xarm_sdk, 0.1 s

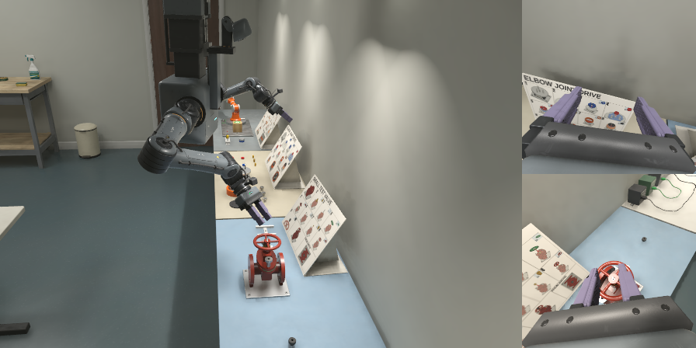R 386 -407 1091, 67 -35 -66, -47 -88 0, 35. L 393 546 1209, 72 26 -64, 34 -94 0, 94. Base. Camera 524 -1662 1856, -11 90 -42, 99 14 3
right.set_servo_cartesian([385.7, -407.0, 1090.9, -179.7, -48.9, -28.2])
right.set_gripper_position(314)
left.set_servo_cartesian([392.5, 545.8, 1208.7, 179.7, -50.2, 20.3])
left.set_gripper_position(850)
base.move(0.0, 0.0, 0.0)

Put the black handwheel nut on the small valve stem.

left.set_servo_cartesian([393.2, 545.5, 1208.8, 179.7, -50.2, 20.3])
base.move(8.6, -8.0, 2.6)
